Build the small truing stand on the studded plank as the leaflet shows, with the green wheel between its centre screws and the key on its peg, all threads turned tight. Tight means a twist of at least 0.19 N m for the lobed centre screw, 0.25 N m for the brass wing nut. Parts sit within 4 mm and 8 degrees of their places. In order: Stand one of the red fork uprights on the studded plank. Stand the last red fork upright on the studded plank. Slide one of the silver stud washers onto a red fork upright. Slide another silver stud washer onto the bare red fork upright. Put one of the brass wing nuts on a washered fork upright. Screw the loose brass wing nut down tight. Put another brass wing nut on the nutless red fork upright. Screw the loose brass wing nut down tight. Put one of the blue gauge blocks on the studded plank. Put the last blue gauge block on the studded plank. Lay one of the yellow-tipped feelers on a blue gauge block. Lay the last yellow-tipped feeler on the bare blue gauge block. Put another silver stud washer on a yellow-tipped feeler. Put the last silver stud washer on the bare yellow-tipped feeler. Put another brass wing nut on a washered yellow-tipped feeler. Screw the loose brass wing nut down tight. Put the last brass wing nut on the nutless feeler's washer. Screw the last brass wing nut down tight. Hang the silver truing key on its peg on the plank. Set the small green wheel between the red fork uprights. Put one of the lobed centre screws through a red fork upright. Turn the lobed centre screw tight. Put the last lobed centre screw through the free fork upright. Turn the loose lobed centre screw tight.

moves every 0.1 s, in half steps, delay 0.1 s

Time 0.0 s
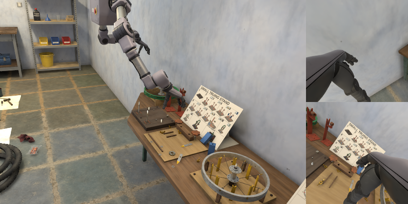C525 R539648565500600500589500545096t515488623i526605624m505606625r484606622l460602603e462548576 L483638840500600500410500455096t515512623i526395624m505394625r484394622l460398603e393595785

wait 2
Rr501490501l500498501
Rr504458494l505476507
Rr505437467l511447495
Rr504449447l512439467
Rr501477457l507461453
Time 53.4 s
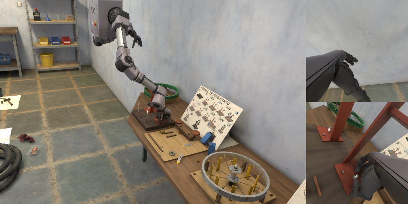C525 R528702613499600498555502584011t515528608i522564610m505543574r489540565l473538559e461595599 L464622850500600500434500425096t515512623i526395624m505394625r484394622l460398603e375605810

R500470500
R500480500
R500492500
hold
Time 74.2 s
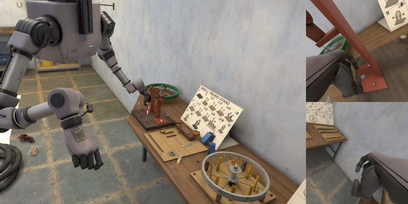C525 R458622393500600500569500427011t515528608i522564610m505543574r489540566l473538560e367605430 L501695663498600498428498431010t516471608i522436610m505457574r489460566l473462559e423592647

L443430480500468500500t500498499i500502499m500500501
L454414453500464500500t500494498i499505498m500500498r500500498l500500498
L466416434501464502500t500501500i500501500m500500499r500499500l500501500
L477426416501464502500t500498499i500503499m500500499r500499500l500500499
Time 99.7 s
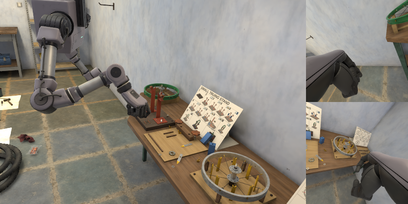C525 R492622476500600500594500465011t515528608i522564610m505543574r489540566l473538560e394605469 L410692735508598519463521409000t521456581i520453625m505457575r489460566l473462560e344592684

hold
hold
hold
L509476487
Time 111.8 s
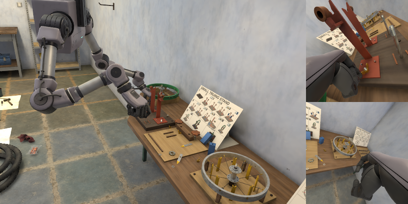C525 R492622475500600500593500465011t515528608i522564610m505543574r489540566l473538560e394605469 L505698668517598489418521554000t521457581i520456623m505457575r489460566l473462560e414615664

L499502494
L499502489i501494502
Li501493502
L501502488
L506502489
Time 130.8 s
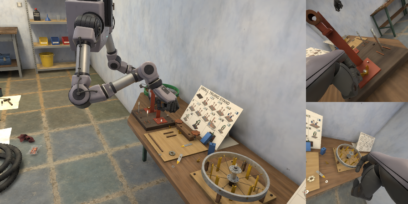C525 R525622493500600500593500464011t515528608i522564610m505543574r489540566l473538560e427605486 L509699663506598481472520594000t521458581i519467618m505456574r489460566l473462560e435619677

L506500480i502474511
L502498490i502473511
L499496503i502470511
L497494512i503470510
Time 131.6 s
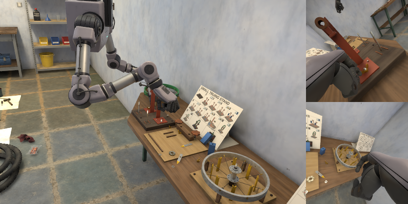C525 R525622492500600500593500464011t515528608i522564610m505543574r489540566l473538560e427605485 L508694666506598480472521594000t521456581i522439628m505456574r489460566l473462560e431618682

Li500499500
Li499512498
Li499513497
Li499510497
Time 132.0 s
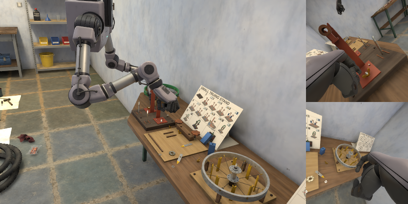C525 R525622492500600500593500464011t515528608i522564610m505543574r489540566l473538560e427605486 L507693666506598480472521594000t521456581i521446627m505456574r489460566l473462560e429618682

Li499507498
L495504502
L486510504i500499500
L485518505
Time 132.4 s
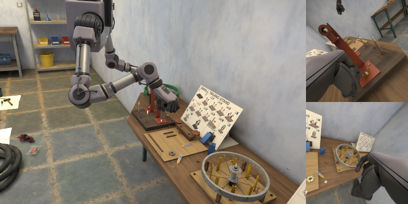C525 R525622492500600500593500464011t515528608i522564610m505543574r489540566l473538560e427605486 L507693666506598480472521594000t521456581i520453624m505456574r489460566l473462560e429618682

L491524504
L499524503
L501518502i500498501
L504512500
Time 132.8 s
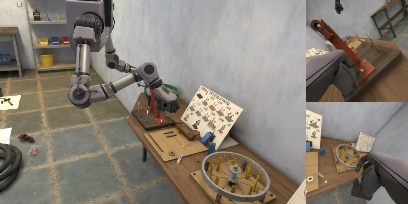C525 R525622492500600500593500464011t515528608i522564610m505543574r489540566l473538560e427605486 L505698667506598480472521594000t521456581i520455624m505456574r489460566l473462560e430618682

L510506498
L515502493
L516498491
L513500490
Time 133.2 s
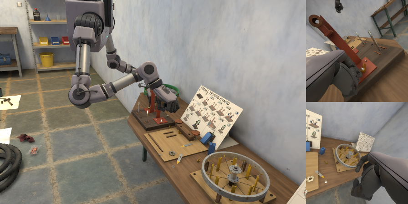C525 R525622492500600500593500464011t515528608i522564610m505543574r489540566l473538560e427605486 L507699666506598480472521594000t521456581i520454624m505456574r489460566l473462560e433618680

L514500487
L515498484i500496502
L511498482
L512498477i501494503
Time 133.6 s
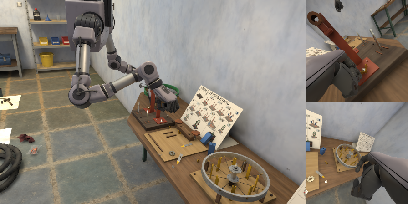C525 R525622492500600500593500464011t515528608i522564610m505543574r489540566l473538560e427605486 L508699665506598480472520594000t521457581i520460622m505456574r489460566l473462560e434618679

L512498473i501489504
L513498470i501487505
L508500474i501486506
L507500477i501482508
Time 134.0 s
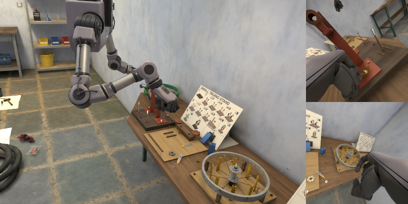C525 R525622493500600500593500464011t515528608i522564610m505543574r489540566l473538560e427605486 L510699663506598481472520594000t521457581i519467617m505456574r489460566l473462560e435619677

Li502480509
Li502477511
Li502475512
Li502473512
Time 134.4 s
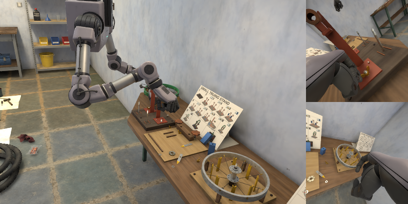C525 R525622493500600500593500464011t515528608i522564610m505543574r489540566l473538560e427605486 L510699663506598481472520594000t521457581i519468617m505456574r489460566l473462560e435619676

L504498485i502472511
L501496497i502471511
L497494508i502471510
L496492515i502471508
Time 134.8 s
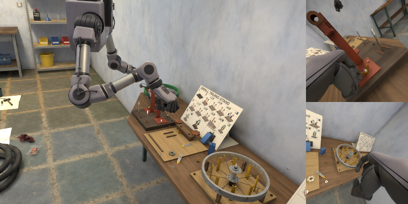C525 R525622492500600500593500464011t515528608i522564610m505543574r489540566l473538560e427605486 L509698665506598481472520594000t521457581i520461621m505456574r489460566l473462560e435619678

L494484511i502474507
L492468497i502476504
L492466488i502481503
L494478487i501489501
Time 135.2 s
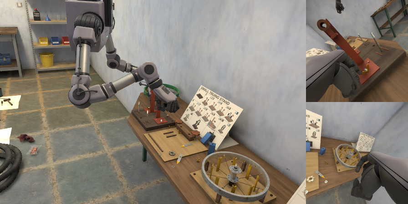C525 R525622492500600500593500464011t515528608i522564610m505543574r489540566l473538560e427605485 L508693666506598480472521594000t521456581i522436629m505456574r489460566l473462560e430618682

Li499512498
Li499516496
Li499513497
L496504502
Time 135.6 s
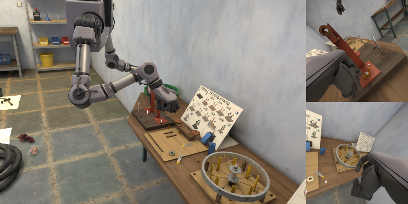C525 R525622492500600500593500464011t515528608i522564610m505543574r489540566l473538560e427605486 L507692666506598480472521594000t521456581i521451625m505456574r489460566l473462560e429618682

L486512504
L485520505
L491524504
L499524503
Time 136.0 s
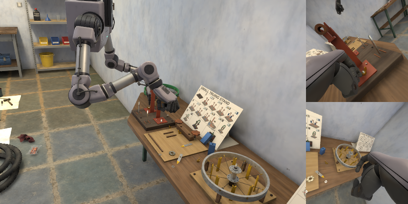C525 R525622492500600500593500464011t515528608i522564610m505543574r489540566l473538560e427605486 L505696667506598480471521594000t521456581i520453625m505456574r489460566l473462560e429618682

L501520502
L503512501
L510504498
L515500493
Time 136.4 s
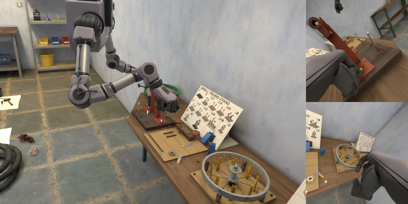C525 R525622492500600500593500464011t515528608i522564610m505543574r489540566l473538560e427605486 L505699667506598480472521594000t521456581i520453625m505456574r489460566l473462560e431618681

L516500491
L513500490i500501500
L514500487i500498501
L513500485
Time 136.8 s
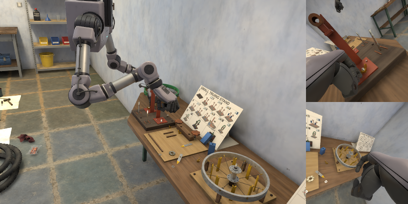C525 R525622492500600500593500464011t515528608i522564610m505543574r489540566l473538560e427605486 L508699665506598480472521594000t521456581i520458623m505456574r489460566l473462560e434618679

L511500482i500495502
L512498477
L512498473i501493503
L511498471
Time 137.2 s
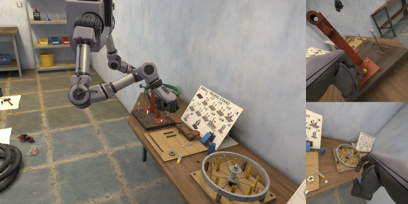C525 R525622492500600500593500464011t515528608i522564610m505543574r489540566l473538560e427605486 L509699664506598481472520594000t521457581i519464620m505456574r489460566l473462560e435619677

L509498472i501489505
L508498474497500499500i501486506
Li501483508
Li502481508
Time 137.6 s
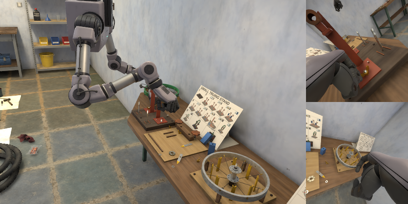C525 R525622493500600500593500464011t515528608i522564610m505543574r489540566l473538560e427605486 L509699663506598481472519594000t521458581i519466618m505456574r489460566l473462560e435619677

Li502479508
Li502477509
L505498482i502475509
L498496496i502474509
L490496511i502473509
L485496520i502473508
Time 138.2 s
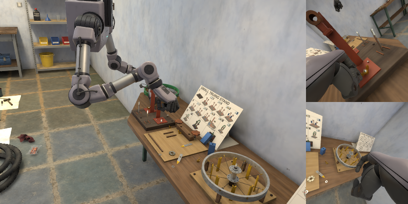C525 R525622492500600500593500464011t515528608i522564610m505543574r489540566l473538560e427605486 L509698664506598481472520594000t521458581i520462621m505456574r489460566l473462560e435619678

L488486512i502475506
L494468496i502477504
L500464487
L505478487i501489502
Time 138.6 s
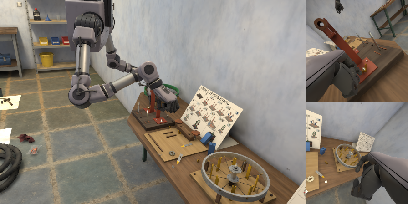C525 R525622492500600500593500464011t515528608i522564610m505543574r489540566l473538560e427605485 L507695667506598481472520594000t521456581i521445627m505456574r489460566l473462560e431618682

L501494497i499511498
Li499516496
Li499514496
L495504502
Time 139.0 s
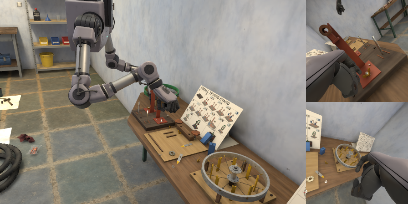C525 R525622492500600500593500464011t515528608i522564610m505543574r489540566l473538560e427605486 L507692666506598480472521594000t521456581i521446627m505456574r489460566l473462560e430618682

L486512504
L485520505i500498501
L491524504i500498501
L499522503
